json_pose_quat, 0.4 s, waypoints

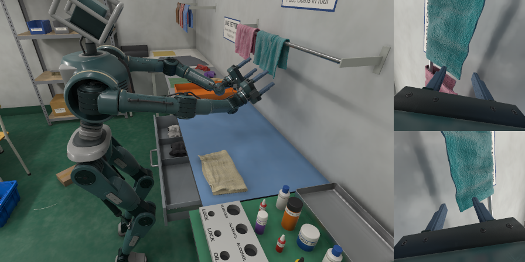R 766 -76 1143, 82 1 57, -57 -1 82, 60. L 767 116 1154, 82 1 57, 57 0 -82, 60. Base. Camera 243 -988 1472, 18 84 -52, 98 -21 0
{"right": {"position": [0.766, -0.076, 1.143], "rotation": [0.624, 0.325, 0.328, 0.631], "gripper": 0.060}, "left": {"position": [0.767, 0.116, 1.154], "rotation": [0.630, -0.329, 0.323, -0.625], "gripper": 0.060}, "base": [0.000, 0.000, 0.000]}

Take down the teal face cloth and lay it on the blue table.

{"right": {"position": [0.779, -0.074, 1.173], "rotation": [0.624, 0.326, 0.328, 0.630]}, "left": {"position": [0.777, 0.116, 1.183], "rotation": [0.631, -0.333, 0.319, -0.624]}}
